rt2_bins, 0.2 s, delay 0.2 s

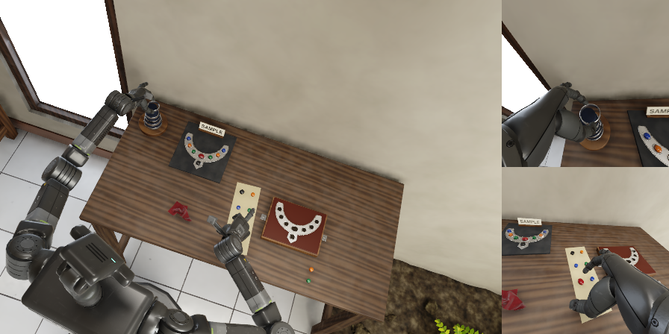R 448 -203 942, 15 38 -91, 92 -38 0, 95, tips 20 9 124, 21 84 125, 4 153 102, -10 37 59, -21 38 54. L 726 278 975, 19 -37 -91, -87 -50 2, 75, tips 20 -29 124, 23 -85 127, 4 -153 102, -10 -38 59, -21 -37 55. Base. Camera -96 -307 2462, 46 8 -88, 42 -90 14

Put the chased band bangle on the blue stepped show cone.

0 128 128 128 128 128 128 4 128 128 128 128 128 128 128 128 128 128 128 128 128 128 128 128 128 128 128 127 130 95 128 128 128 128 128 128 128 128 128 128 128 128 128 128 128 128 128 128
